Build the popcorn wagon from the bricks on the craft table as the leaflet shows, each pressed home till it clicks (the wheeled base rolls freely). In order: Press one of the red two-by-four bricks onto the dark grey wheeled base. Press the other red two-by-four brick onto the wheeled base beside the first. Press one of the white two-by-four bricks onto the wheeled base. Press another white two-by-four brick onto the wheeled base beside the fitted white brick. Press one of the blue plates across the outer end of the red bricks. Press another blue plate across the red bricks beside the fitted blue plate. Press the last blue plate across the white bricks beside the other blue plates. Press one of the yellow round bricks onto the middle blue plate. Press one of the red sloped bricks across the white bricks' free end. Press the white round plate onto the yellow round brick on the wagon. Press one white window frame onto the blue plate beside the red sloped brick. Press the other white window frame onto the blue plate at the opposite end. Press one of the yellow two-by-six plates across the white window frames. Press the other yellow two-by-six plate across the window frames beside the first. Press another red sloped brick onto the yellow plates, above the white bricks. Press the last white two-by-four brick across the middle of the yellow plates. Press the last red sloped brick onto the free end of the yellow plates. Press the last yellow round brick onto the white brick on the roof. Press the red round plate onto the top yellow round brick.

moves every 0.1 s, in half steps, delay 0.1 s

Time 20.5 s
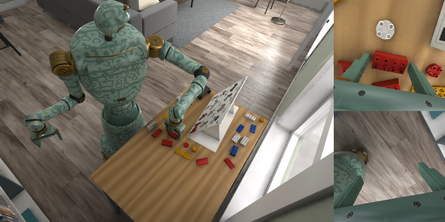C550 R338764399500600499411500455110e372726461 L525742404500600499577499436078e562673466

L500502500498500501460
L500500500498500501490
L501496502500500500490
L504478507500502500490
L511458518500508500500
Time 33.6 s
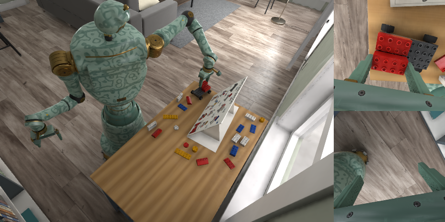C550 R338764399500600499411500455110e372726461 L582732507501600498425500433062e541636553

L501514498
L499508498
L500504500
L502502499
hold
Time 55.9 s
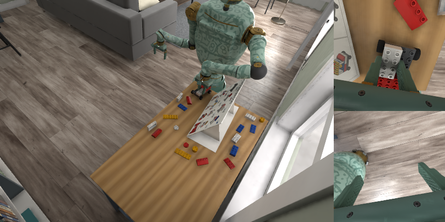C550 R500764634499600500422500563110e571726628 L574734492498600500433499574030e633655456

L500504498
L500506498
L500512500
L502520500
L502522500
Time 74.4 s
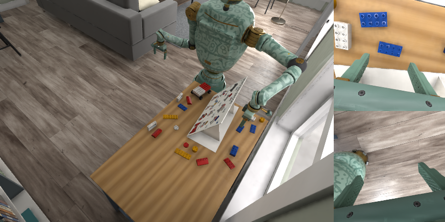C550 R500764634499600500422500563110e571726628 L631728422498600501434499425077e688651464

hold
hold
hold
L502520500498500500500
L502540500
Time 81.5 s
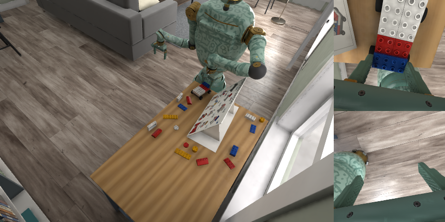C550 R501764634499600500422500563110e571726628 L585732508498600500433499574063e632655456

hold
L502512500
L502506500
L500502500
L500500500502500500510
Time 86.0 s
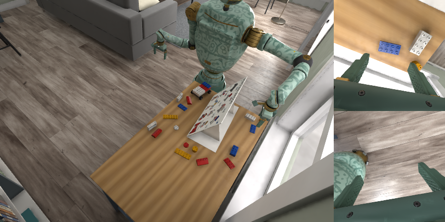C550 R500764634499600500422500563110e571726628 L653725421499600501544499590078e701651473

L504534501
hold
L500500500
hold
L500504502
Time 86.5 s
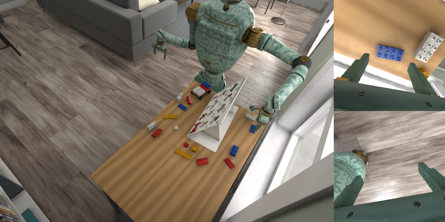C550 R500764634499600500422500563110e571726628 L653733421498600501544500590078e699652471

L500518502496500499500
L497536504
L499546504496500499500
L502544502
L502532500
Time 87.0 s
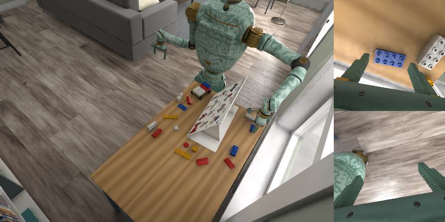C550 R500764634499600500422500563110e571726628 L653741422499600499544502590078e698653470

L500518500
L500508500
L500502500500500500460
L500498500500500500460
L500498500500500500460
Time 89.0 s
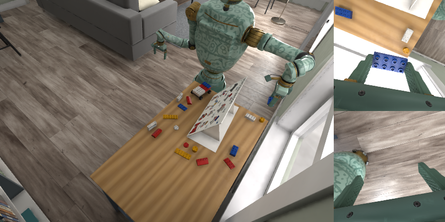C550 R501764634499600500422499563110e571726628 L651676424498600498549503587063e702647473

L418466588500560498500
Re500500502 L410490598502568500500e480480486
L410496600502570500500
L408496602502570500500
L408498602502570500500
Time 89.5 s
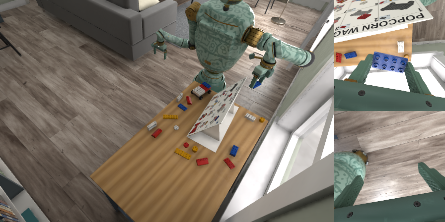C550 R501764634499600500422500563110e571726628 L630670447499600497588502548063e696642470

L408498602502572500500
L408498602502572500500
L408498602502570500500
L410498600502570500500
L408498600502570500500
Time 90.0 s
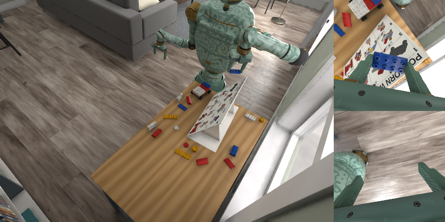C550 R500764634499600500422499563110e571726628 L606669473499600497599501488063e678634461

L408498602502570500500
L408502602502570500500
L413516597502568500500
L432554576502552500500
L457596552502534500500
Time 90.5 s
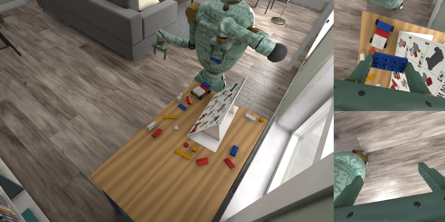C550 R500764634499600500422499563110e571726628 L584671498499600497575499433063e646627457

L482622525502518500500
L494632509
L501636504
L503634505
L504630503
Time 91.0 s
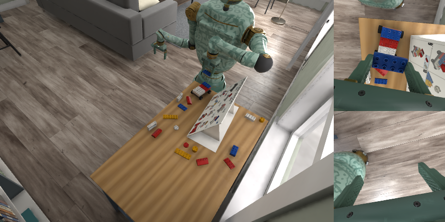C550 R500764634499600500422500563110e571726628 L579703502499600498567499426063e635643455

L504622503
L504596503
L502566502
L502536502
hold
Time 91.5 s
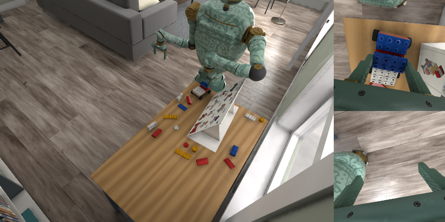C550 R500764634499600500422500563110e571726628 L580728502499600498567499426063e633658456

hold
L500500502500502500500
hold
L500500500
hold
L500506498502500500500
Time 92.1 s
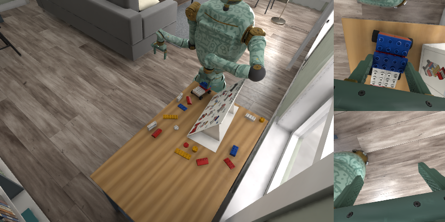C550 R500764634499600500422500563110e571726628 L579729502499600498566500425063e633659456

L498514498504500501500
L500514500
L502508502
L502504502
hold
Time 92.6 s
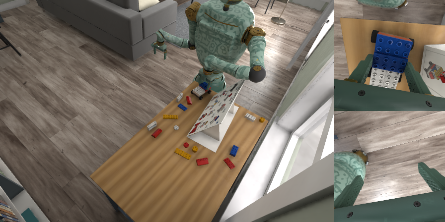C550 R500764634499600500422500563110e571726628 L579731502499600500566501425063e634661456

L500502502
hold
L500502500
L500502498
hold
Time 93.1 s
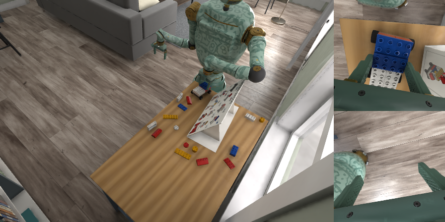C550 R500764634499600500422500563110e571726628 L580731502499600500567501425063e634661456

L500506500
L500512500
L502518500
L502520500502500500500
L502522500
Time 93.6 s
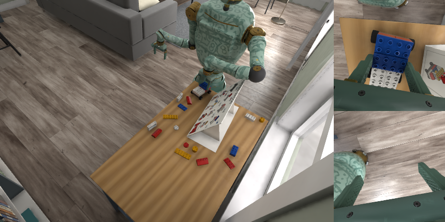C550 R501764634499600500422500563110e571726628 L579732502498600500566501425063e634661456

hold
hold
hold
hold
hold
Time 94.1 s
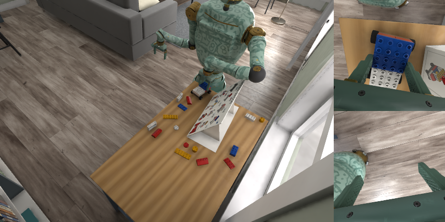C550 R501764634499600500422500563110e571726628 L579732502498600500567501425063e634662456

L502512500
L502506500
L500504500
L500500500500500500510
L502500502500500500509
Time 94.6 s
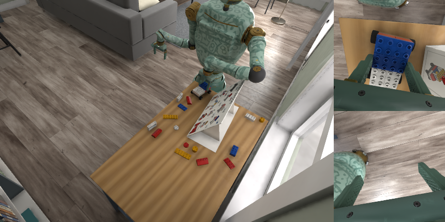C550 R500764634499600500422500563110e571726628 L579732502498600500567501425063e634662456

L500496500
L497476495
L488458486500498500500
L463466457500496500500
L437488429500496500491
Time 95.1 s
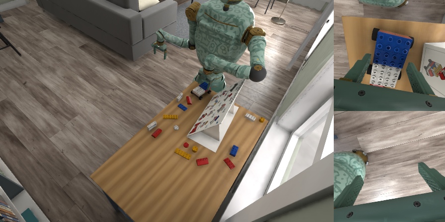C550 R500764634499600500422500563110e571726628 L579729502498600500567501425072e634659456

L420500409500494500500e479498505
L417502405500494500500
L419502405500494500500
L417500405500494500500
L418504407498494502500
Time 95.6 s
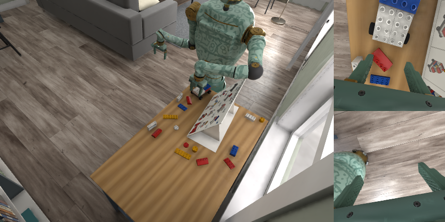C550 R500764634499600500422500563110e571726628 L559727479499600501570502429063e628657457

L425508414498494502500
L449522441
L473534467
L490530488
L496518497
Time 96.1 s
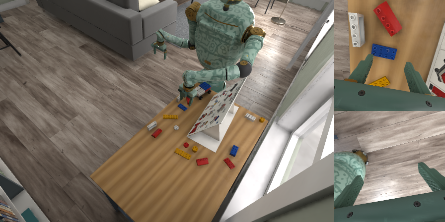C550 R500764634499600500422500563110e571726628 L543731461499600501573502432063e615659462

hold
L500502500
hold
hold
L500474500500500500468
L500450500500494500500
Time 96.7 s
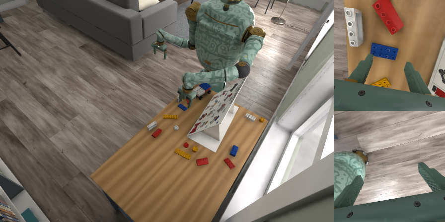C550 R500764634499600500422500563110e571726628 L543733461498600500573502432063e614660463

L500446502500476500500
L499462504500454500500
L497486504500438500500
L497504504500432500500e500518502
L497512506500432500500
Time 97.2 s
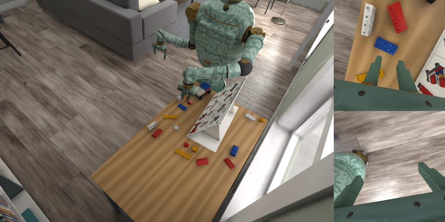C550 R500764634499600500422500563110e571726628 L542723461498600500590502456031e615656462

L497514506500430500500
L497512506500430500500
L497514506500430500500
L497514504500430502500
L497514506500430502500
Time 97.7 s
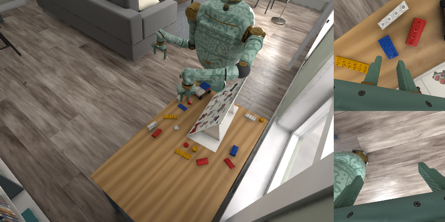C550 R500764634499600500422500563110e571726628 L542727462498600500598502517031e614661463

L497510506500434500500
L497512506500438500500
L497514504500450500500
L498516502500466500500
L500514502500482500500
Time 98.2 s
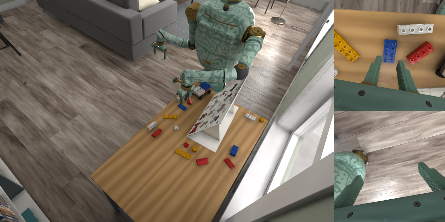C550 R500764634499600500422500563110e571726628 L541730463498600500576501565031e614665464

L500510500
hold
hold
hold
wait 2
L502498502
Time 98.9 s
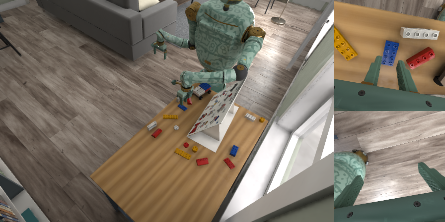C550 R500764634499600500422500563110e571726628 L541733463498600501568501573031e614667464

hold
L502498500
hold
hold
L500516500498500500500
L500534500e499526508
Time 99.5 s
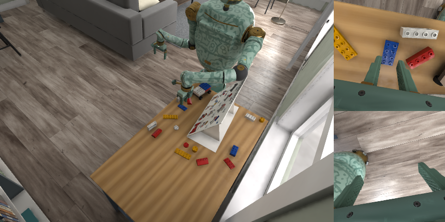C550 R500764634499600500422500563110e571726628 L541733464498600500568501573031e614667464

L502544500
L502542500
L502530500
L500518500
hold
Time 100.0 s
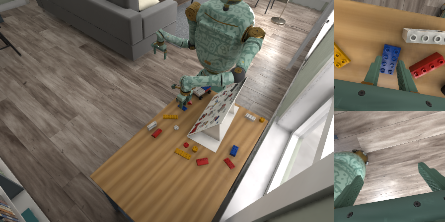C550 R500764634499600500422500563110e571726628 L541742464498600500568501573031e613673466

hold
L502498500
L502498500500500500469
hold
hold
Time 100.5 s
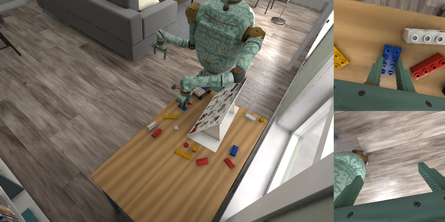C550 R500764634499600500422500563110e571726628 L541743463498600500568501573024e613673467

hold
L500488500
L500472500
L502448502
L505428507
L515420517
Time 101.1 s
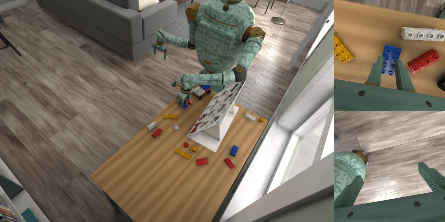C550 R500764634499600500422500563110e571726628 L541735464498600500568502573024e614670465

L531430532502502500500
L536448539
L535468534500502498500
L522484524500502498500
L512494512
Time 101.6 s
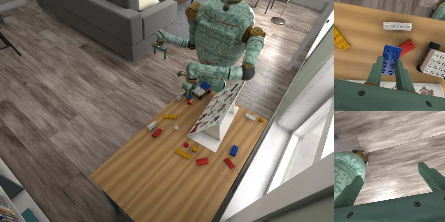C550 R500764634499600500422500563110e571726628 L548722471498600499569502572024e621662460

hold
hold
hold
L500498500
Le496476499
Le492456499
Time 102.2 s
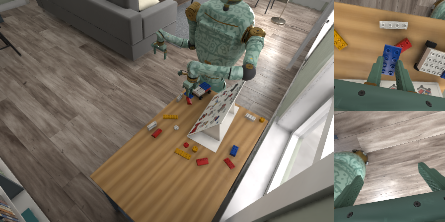C550 R500764634499600500422500563110e571726628 L549721472498600500570501572024e622661460

Le492448499
Le490450500
L500498498
Le496482501
L502500500
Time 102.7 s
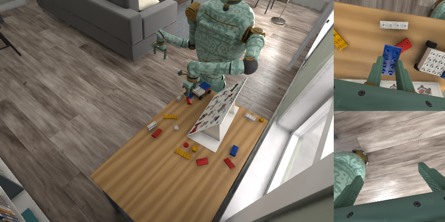C550 R500764634499600500422500563110e571726628 L549721472498600500570502572024e620650459

hold
hold
L517500517500502500500
L536504539
L559506561500504500500
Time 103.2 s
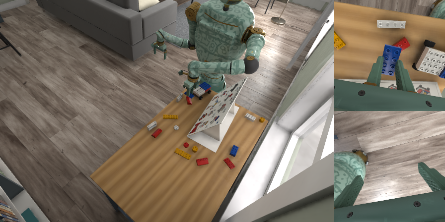C550 R500764634499600500422500563110e571726628 L551721474498600500570502571024e621649459

L573508575500506498500
L581510583502506498500
L578510580502506498500
L560512563
L541514543500504498500
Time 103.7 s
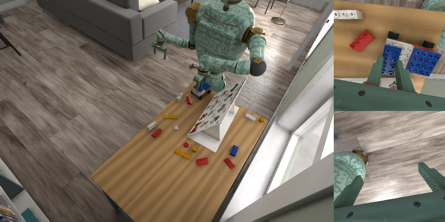C550 R500764634499600500422500563110e571726628 L569724493498600500574502568024e630650456

L522514524
L509510510
hold
hold
L500500500
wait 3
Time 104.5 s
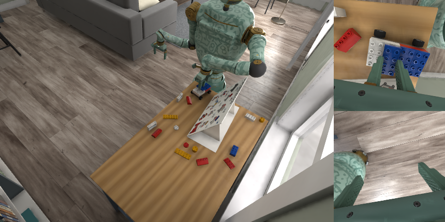C550 R500764634499600500422500563110e571726628 L573727497498600500574501567024e631652456

L500506500
L500512498502502502500
L500512500
L502508500500500500500
L502504502
L502504502
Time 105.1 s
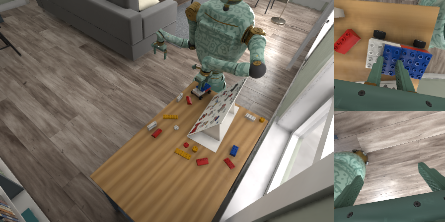C550 R500764634499600500422500563110e571726628 L573729497498600500575501566024e631654456

hold
hold
hold
L502502498
L502504498
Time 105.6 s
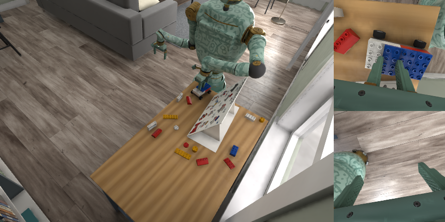C550 R500764634499600500422500563110e571726628 L573729497498600500575501567024e631654456

L500504500
hold
hold
hold
hold
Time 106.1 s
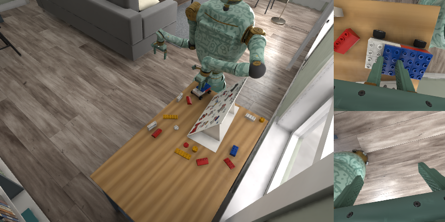C550 R500764634499600500422500563110e571726628 L574730497498600500575501566024e631654456

L500502500
L500500500500500500510
L500500500500500500508
hold
hold
L500498502
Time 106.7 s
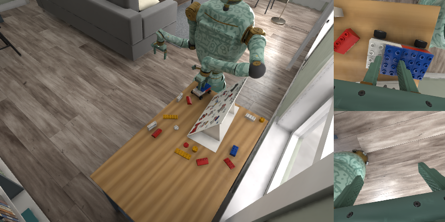C550 R500764634499600500422500563110e571726628 L573730497498600500575501566032e631654456

L500490502
L500482500
L500484500
hold
hold
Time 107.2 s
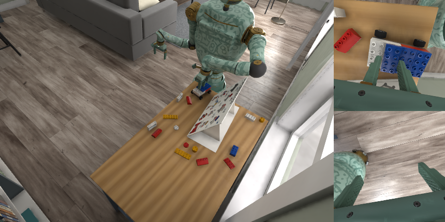C550 R500764634499600500422500563110e571726628 L573727497498600500575501566032e631652456

L500498500500500500467
hold
hold
hold
hold
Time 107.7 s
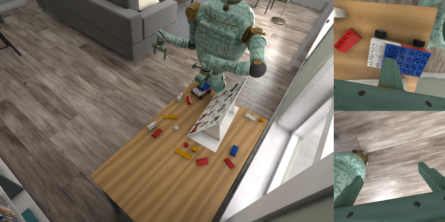C550 R500764634499600500422500563110e571726628 L573727497498600500575501566000e631652456

L500506500
L502510500
L502512502
L500510502
L500512500
L500516500
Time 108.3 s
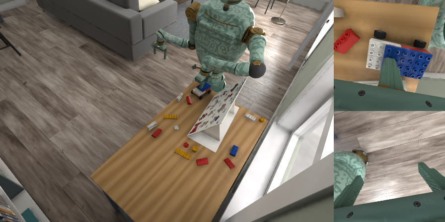C550 R500764634499600500422500563110e571726628 L573729497498600500575501566000e631653456

L502520500
L502522500
L502522500
hold
hold
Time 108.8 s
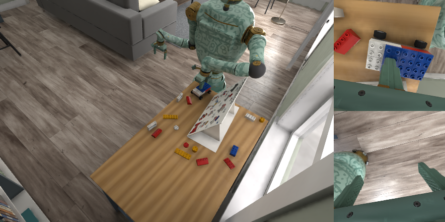C550 R501764634499600500422500563110e571726628 L573730497498600500575502566000e631654456

hold
hold
L502508502
L502498502
L500488500
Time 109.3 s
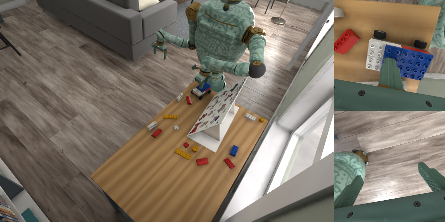C550 R501764634499600500422500563110e571726628 L573730497498600500575501566000e631654456

L500474500
L500456500
L503442496
L513424482
L525410462
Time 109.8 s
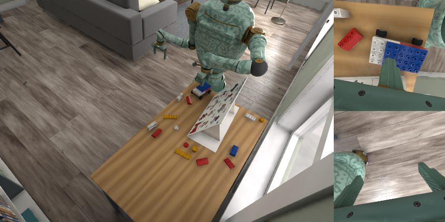C550 R500764634499600500422500563110e571726628 L573721497498600500575501566000e632649456

L538406442
L546410429500500500540
L549414423500500500540
L550416421502500498530
L552418420
